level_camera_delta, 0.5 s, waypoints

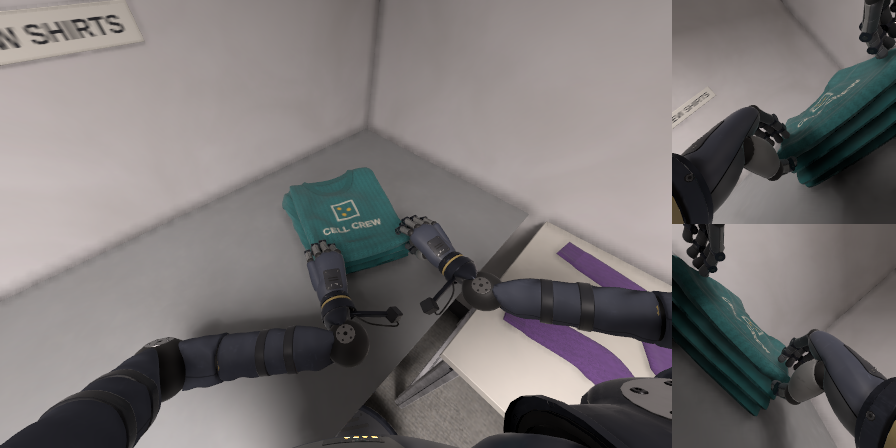R 179 520 406, -20 72 67, -47 -67 58, 30, tips 15 24 124, 21 70 125, 4 70 125, -13 70 122, -27 72 109. L -22 520 337, -24 72 66, 10 69 -72, 31, tips 15 -24 124, 21 -70 125, 4 -70 126, -12 -70 122, -27 -72 109. Base. Head -9 49. Camera 612, 0 75 66, 100 0 0

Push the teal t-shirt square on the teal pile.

R502499493499500499512t500494500i500506500m500506500r500506500l500506500 L502498493499500500512t500506500i500494500m500494500r500494500l500494500 B500500500
